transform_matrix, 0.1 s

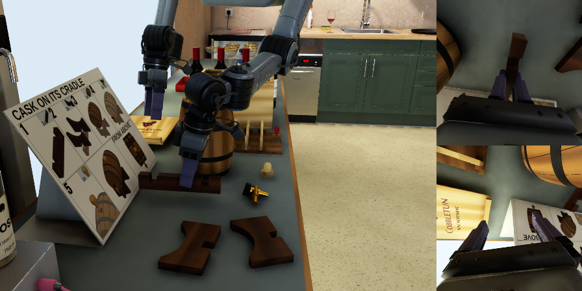R 440 -65 132, 24 2 -97, 63 76 17, 94. L 611 165 56, 8 -19 -98, 92 39 0, 19. Base. Camera 1310 645 464, -81 -46 -36, -50 87 0
right matrix: -0.737 0.631 0.242 0.440 0.654 0.756 0.022 -0.065 -0.169 0.175 -0.970 0.132; gripper: 0.094
left matrix: -0.379 0.922 0.080 0.611 0.902 0.388 -0.193 0.165 -0.208 -0.001 -0.978 0.056; gripper: 0.019
base: 0.000 0.000 0.000

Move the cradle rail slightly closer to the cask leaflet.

right matrix: -0.737 0.631 0.242 0.440 0.654 0.756 0.022 -0.066 -0.169 0.175 -0.970 0.132
left matrix: -0.378 0.922 0.080 0.612 0.902 0.387 -0.193 0.164 -0.209 -0.001 -0.978 0.049; gripper: 0.000
